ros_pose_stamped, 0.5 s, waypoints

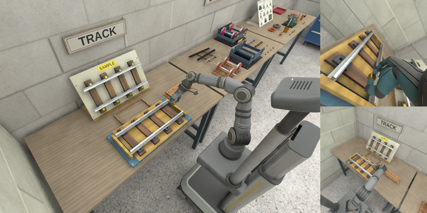R 494 91 104, 13 3 -99, 18 98 5, 7, tips 15 25 90, 15 52 92, 6 37 55. Base. Camera -7 750 969, 46 -49 -74, -69 -72 4
pose: {position: {x: 0.4940, y: 0.0913, z: 0.1038}, orientation: {x: 0.092, y: 0.993, z: 0.019, w: 0.064}}
gripper: {position: 0.0074}
thumb: {thumb_x: 0.0154, thumb_y: 0.0245, thumb_z: 0.0903}
index: {index_x: 0.0152, index_y: 0.0515, index_z: 0.0915}
middle: {middle_x: 0.0056, middle_y: 0.0374, middle_z: 0.0546}
base: {forward: 0.0000, left: 0.0000, turn_left: 0.000}

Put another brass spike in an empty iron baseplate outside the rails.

pose: {position: {x: 0.4234, y: 0.2107, z: 0.0889}, orientation: {x: 0.017, y: 0.998, z: 0.026, w: 0.063}}
gripper: {position: 0.0039}
thumb: {thumb_x: 0.0155, thumb_y: 0.0266, thumb_z: 0.0892}
index: {index_x: 0.0159, index_y: 0.0477, index_z: 0.0897}
middle: {middle_x: 0.0056, middle_y: 0.0377, middle_z: 0.0552}
base: {forward: -0.0001, left: -0.0001, turn_left: 0.000}
